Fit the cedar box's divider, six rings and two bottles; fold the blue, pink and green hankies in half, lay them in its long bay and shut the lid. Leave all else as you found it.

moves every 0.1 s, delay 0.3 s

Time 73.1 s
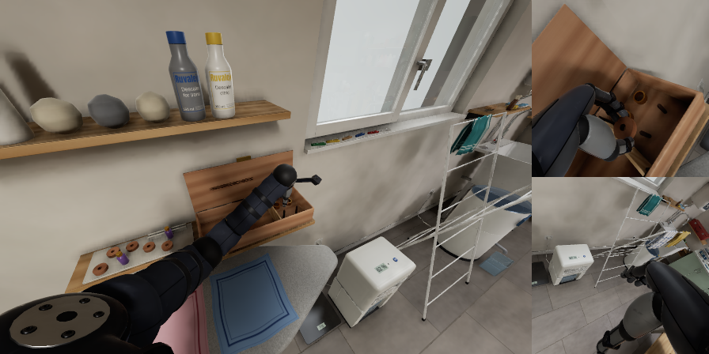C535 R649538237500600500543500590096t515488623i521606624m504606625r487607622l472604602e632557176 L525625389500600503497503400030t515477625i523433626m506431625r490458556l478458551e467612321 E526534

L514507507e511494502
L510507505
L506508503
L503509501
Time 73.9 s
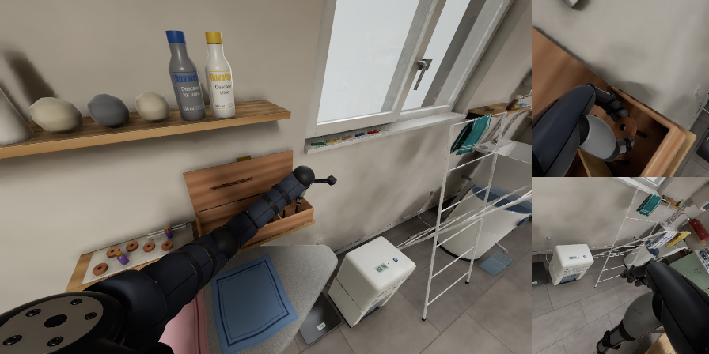C535 R649537237500600500543500590096t515488623i521606624m504606625r487607622l472604602e632557175 L537631395500600504497504400030t515477625i523433626m506431625r490458556l478458551e474607322 E526534

hold
hold
L500501500
L500503500
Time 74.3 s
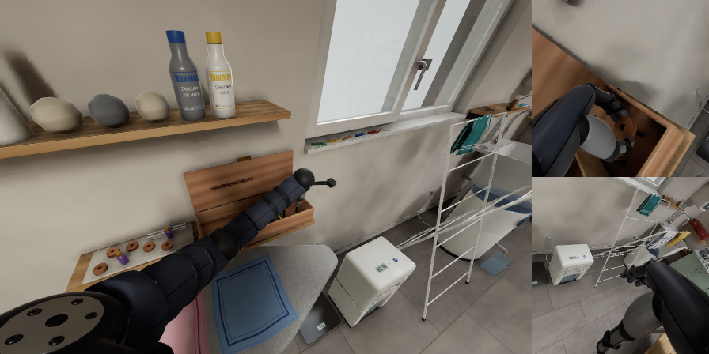C535 R649537237500600500543500590096t515488623i521606624m504606625r487607622l472604602e632557175 L538633395500600504497504400030t515477625i523433626m506431625r490458556l478458551e474608322 E526534

L500506499
L500507499
L500507499
L500507499
L500508500
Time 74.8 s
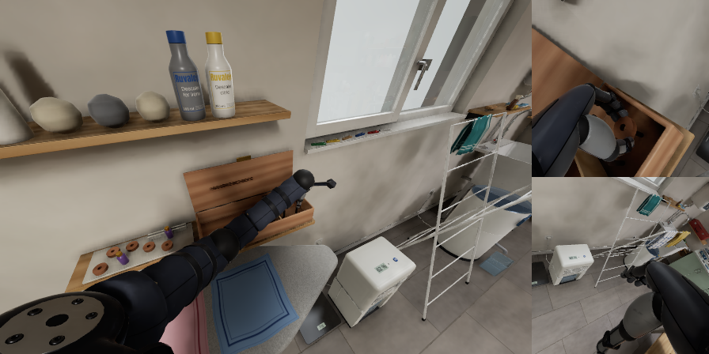C535 R649537237500600500543500590096t515488623i521606624m504606625r487607622l472604602e632557175 L538634395500600504497504400030t515477625i523433626m506431625r490458556l478458551e474608322 E526534

L500508500
L500507500
L499507500
L499506500
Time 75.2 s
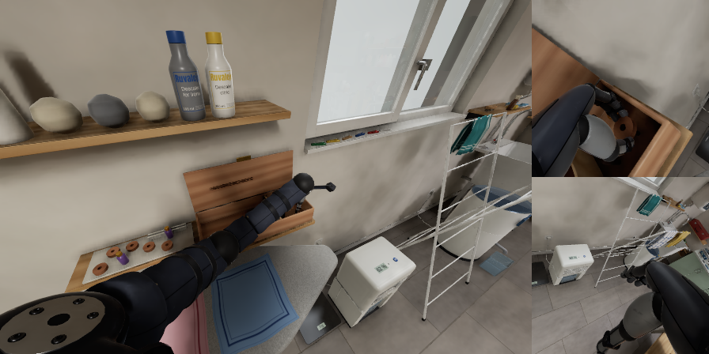C535 R649537237500600500543500590096t515488623i521606624m504606625r487607622l472604602e632557175 L538638395500600504497504400030t515477625i523433626m506431625r490458556l478458551e474610321 E526534

L500505500
hold
hold
hold
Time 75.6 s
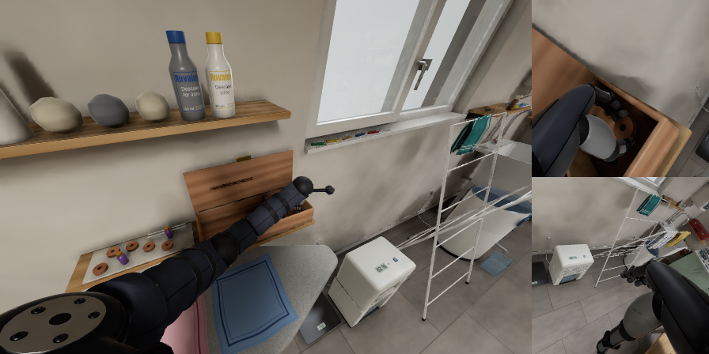C535 R649537237500600500543500590096t515488623i521606624m504606625r487607622l472604602e632557175 L538641395500600504497504400030t515477625i523433626m506431625r490458556l478458551e474610320 E526534

L500501500
L499502500
L499504500
L500504500
L500504500
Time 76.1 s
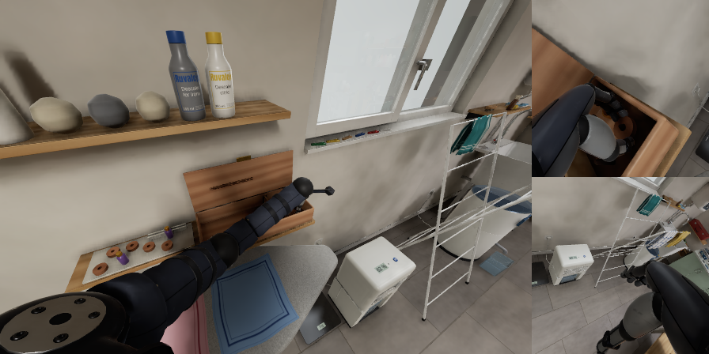C535 R649537237500600500543500590096t515488623i521606624m504606625r487607622l472604602e632557175 L538641395500600504497504400030t515477625i523433626m506431625r490458556l478458551e474610320 E526534

L500503500t500489497i499507498m500506498
Lt500496499i500502499m500502499
Lt500501500i500499500m500499500
Lt500502500i500497500m500497500
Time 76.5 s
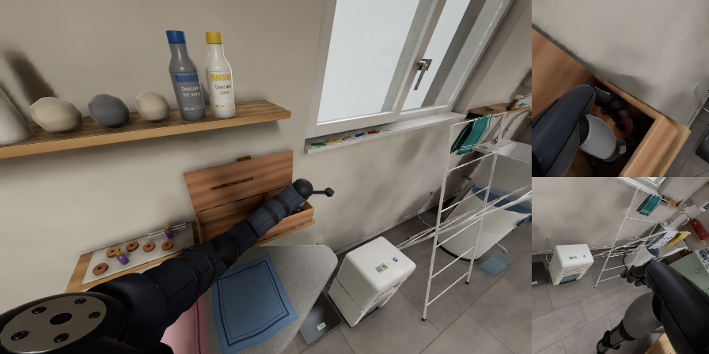C535 R649537237500600500543500590096t515488623i521606624m504606625r487607622l472604602e632557175 L538643395500600504497504400030t515477625i523433626m506431625r490458556l478458551e474611320 E526534

Lt500503500i500496500m500497500
Lt500504500i500496500m500496500
Li500494500m500496500r500500503l501502502
Li500496500m500497500r500501504l501503503
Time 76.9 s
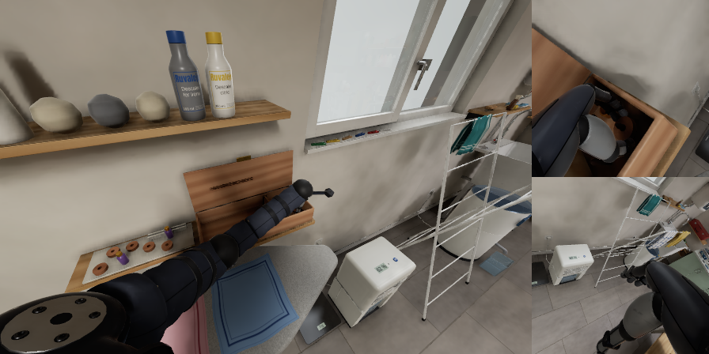C535 R649537237500600500543500590096t515488623i521606624m504606625r487607622l472604602e632557175 L538643395500600504497504400034t514479625i524431625m506430625r490458556l478458551e474611320 E526534

Lt501500500r500502507l500501504
Ll500501503
Lr500500504
Lr500500502l500500502
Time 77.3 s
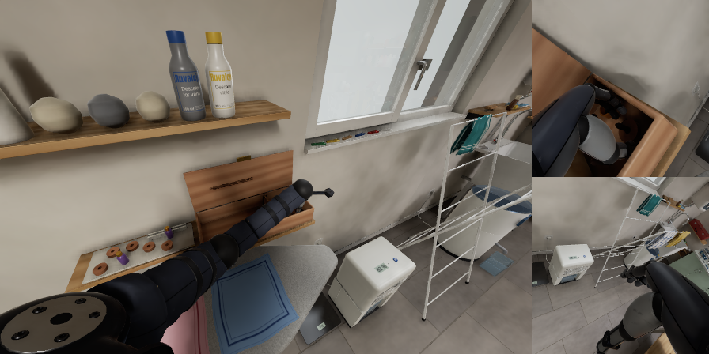C535 R649537237500600500543500590096t515488623i521606624m504606625r487607622l472604602e632557175 L538643395500600504497504400043t514483625i524425625m506425625r490459559l479461553e474611320 E526534

Lr500500502
Ll501500502
Lr500500501l501500502
Lt500501500i500499500m500499500
L500495500l500500502
